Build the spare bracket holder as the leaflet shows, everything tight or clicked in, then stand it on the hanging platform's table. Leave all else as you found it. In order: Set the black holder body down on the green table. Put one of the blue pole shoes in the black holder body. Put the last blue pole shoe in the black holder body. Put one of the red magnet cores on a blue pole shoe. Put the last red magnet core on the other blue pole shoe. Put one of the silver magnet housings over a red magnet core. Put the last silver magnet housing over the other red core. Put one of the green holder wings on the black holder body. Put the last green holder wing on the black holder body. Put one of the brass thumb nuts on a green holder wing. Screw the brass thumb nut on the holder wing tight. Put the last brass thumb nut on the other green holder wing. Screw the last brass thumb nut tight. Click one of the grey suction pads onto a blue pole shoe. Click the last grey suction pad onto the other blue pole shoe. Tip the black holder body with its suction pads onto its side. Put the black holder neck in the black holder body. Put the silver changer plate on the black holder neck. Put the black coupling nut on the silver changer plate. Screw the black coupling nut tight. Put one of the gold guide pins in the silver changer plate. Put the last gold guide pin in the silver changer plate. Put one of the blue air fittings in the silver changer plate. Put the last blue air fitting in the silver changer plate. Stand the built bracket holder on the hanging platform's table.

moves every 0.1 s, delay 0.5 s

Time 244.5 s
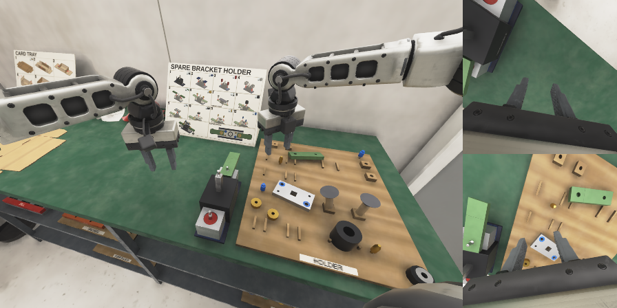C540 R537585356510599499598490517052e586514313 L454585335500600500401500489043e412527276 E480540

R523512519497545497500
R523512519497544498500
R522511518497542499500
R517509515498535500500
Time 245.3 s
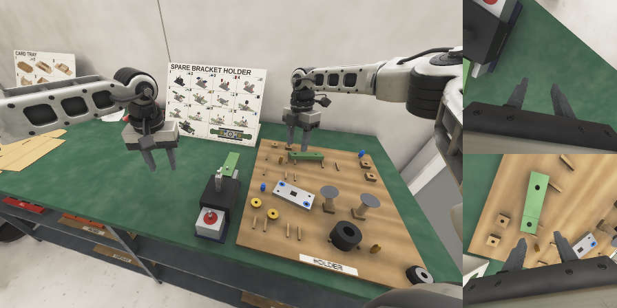C540 R558596373504598479533479408052e579526319 L454585335500600500401500489043e412527276 E480540

R500500500
hold
hold
hold
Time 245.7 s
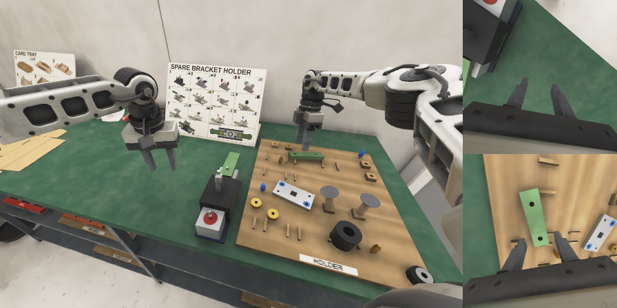C540 R562598377497597477503477403052e576529320 L454585335500600500401500489043e412527276 E480540

R501500500
hold
hold
hold
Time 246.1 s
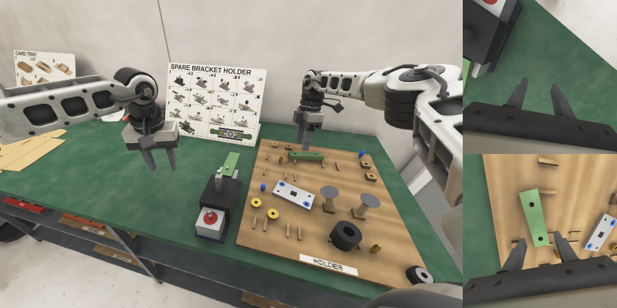C540 R562598377497597477503477403052e576529320 L454585335500600500401500489043e412527276 E480540

R499507500
R498514499
R498517497
R498517496
R499516497
R500513498
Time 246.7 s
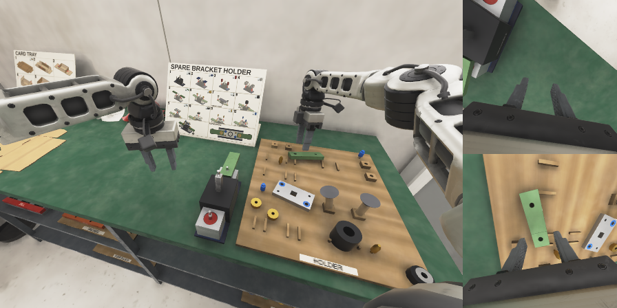C540 R563599377497597477503477403052e576530320 L454585335500600500401500489043e412527276 E480540

R500507498
hold
hold
hold
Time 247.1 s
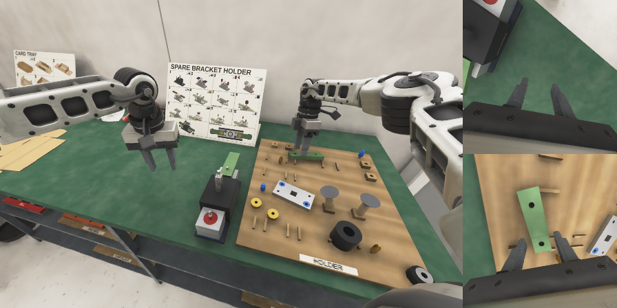C540 R562606376498597477503477403052e576533320 L454585335500600500401500489043e412527276 E480540

R500500501500501500460 L500500500500500500508
R500500500500501500460
R499500500500500500465
hold
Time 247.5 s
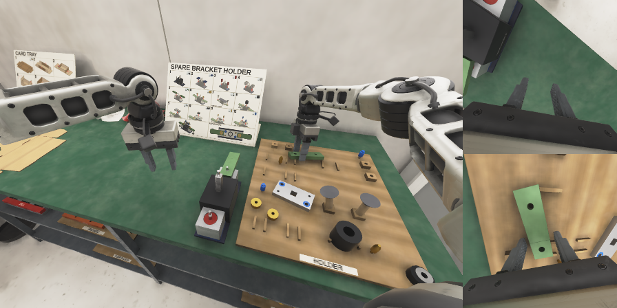C540 R562609375497597477503477403052e577534320 L454585335500600500401500489043e412527276 E480540

R500498500 L500500500500498499500
R500489500 L502497500500490495500
R498478499500499501500 L505495501501482491500
R490470494499493507500 L507493501502474488500
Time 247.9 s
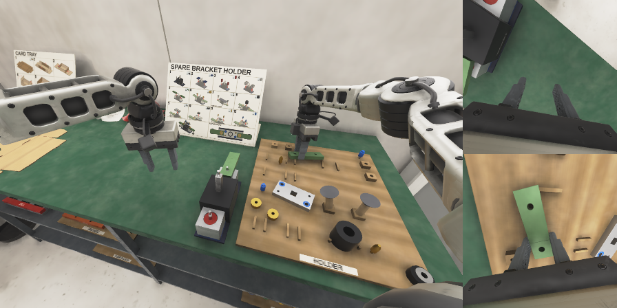C540 R562609375497597477502477403035e576534320 L454585335500600500401500489051e412527276 E480540

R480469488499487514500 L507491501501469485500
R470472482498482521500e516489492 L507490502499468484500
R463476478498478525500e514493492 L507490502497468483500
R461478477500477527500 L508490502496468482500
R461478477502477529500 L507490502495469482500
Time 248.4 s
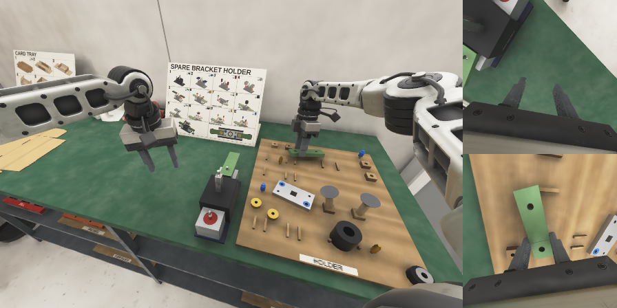C540 R561602375496597477505477403035e579530319 L456584335509600502405509470051e408528274 E480540

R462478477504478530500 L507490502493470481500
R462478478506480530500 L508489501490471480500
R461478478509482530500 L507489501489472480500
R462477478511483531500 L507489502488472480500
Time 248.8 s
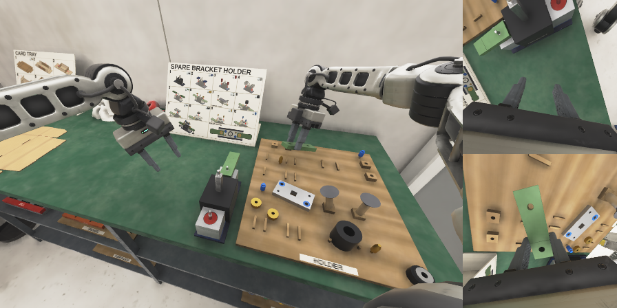C540 R545589365469590469544485412036e587527315 L459579336533594511441530425051e401531270 E480540

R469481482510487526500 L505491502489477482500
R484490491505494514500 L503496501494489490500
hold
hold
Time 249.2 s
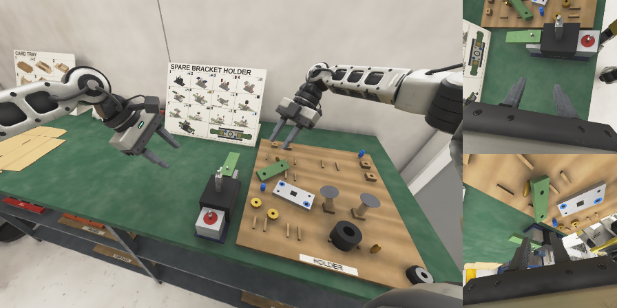C540 R528579355442573463569520431000e593530312 L463574337553583519489528405051e396535265 E480540

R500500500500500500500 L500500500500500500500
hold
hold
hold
